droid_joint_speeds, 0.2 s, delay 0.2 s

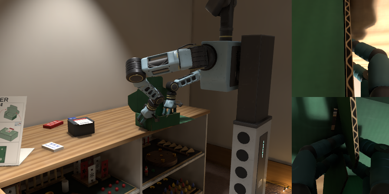R joints 69 32 -98 90 74 -65 -31, 457 -90 775, 0 12 -99, -4 99 11, 0, tips 18 1 127, 19 15 130, -19 6 126, -19 -11 127. L joints 79 37 -120 107 28 -54 5, 497 120 787, 55 -7 -83, 12 99 0, 5, tips 18 8 129, 19 -13 129, -19 -15 130, -19 7 130. Torso joints 707. Base. Camera -527 1220 1230, 66 -73 -18, -74 -67 0

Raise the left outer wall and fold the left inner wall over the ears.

[0.00, 0.00, 0.00, 0.00, 0.00, 0.00, 0.00, 1.00, 0.000, 0.000, 0.000, 0.000, 0.000, 0.000, 0.000, 0.000, 0.000, 0.000, 0.000, 0.000, -0.04, 0.02, 0.00, 0.04, -0.15, -0.04, 0.08, 1.00, 0.000, 0.000, 0.000, 0.000, 0.000, 0.000, 0.000, 0.000, 0.000, 0.000, 0.000, 0.000, 0.000, 0.000, 0.000, 0.00]
